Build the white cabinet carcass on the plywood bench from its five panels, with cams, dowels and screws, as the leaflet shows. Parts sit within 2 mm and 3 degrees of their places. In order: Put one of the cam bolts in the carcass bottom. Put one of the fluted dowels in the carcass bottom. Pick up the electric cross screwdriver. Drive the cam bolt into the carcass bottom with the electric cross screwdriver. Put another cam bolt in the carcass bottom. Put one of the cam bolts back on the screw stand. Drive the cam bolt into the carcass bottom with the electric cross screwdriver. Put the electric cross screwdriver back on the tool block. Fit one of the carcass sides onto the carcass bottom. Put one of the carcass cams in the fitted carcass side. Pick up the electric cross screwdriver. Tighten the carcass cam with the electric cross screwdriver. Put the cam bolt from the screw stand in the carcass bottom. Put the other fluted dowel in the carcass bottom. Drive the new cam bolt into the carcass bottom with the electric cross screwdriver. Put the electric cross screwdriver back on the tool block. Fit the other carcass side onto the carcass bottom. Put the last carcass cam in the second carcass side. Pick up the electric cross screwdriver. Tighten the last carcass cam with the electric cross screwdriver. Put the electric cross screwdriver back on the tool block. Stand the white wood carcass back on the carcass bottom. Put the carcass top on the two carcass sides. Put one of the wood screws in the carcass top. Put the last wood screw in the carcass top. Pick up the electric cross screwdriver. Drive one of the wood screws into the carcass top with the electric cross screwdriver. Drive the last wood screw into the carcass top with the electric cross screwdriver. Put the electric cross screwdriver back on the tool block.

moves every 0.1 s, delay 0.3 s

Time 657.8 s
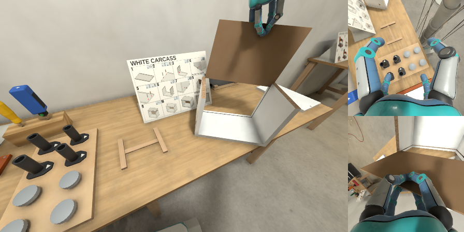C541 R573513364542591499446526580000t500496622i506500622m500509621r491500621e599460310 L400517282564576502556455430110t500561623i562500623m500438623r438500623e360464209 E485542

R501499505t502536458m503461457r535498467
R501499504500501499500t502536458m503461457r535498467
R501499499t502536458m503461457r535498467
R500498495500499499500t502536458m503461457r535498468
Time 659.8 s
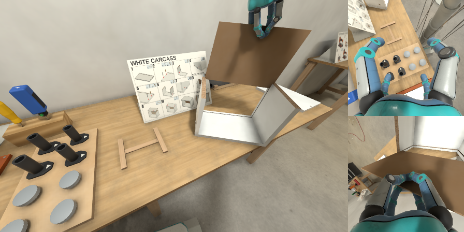C541 R573514364544590499446527580000t500496622i506500622m500509621r491500621e598460310 L400517282564576502556455430110t500561623i562500623m500438623r438500623e360464209 E485542

R499500499499500498500t502536458m504461458r534498468
R498500499t502536458m504461458r534498468
R498500499500499498500t503536457m504461458r534498468
R499500499499499498500t503536457m504461458r534498468
R499500499499500498500t503536458m504461459r534498469
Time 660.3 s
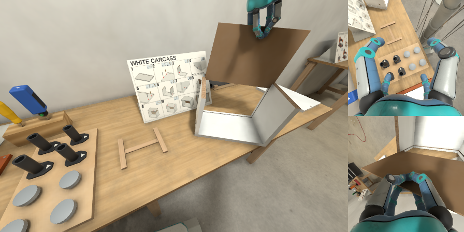C541 R573515364545589499447528580000t500496622i506500622m500509621r491500621e597461310 L400517282564576502556455430110t500561623i562500623m500438623r438500623e360464209 E485542

Rt503536458m504461459r534497469
Rt503536458m504461459r534497469
Rt503536458m504461459r534497469
Rt503536458m504461459r534497469
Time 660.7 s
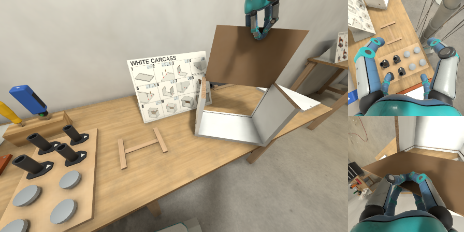C541 R572515364547588498447529580000t500496621i506500622m500509621r491500621e596461311 L400517282564576502556455430110t500561623i562500623m500438623r438500623e360464209 E485542

Rt503536458m504461459r534497469
R499500499500500499500t503536458m504461459r534497469
R498503499500500498500t503536458m504461459r534497469
R497506499500500497500t503536458m504461459r534497469
R497507499t503536458m504461460r534497469
R499509499500500498500t503536458m504461460r534497469
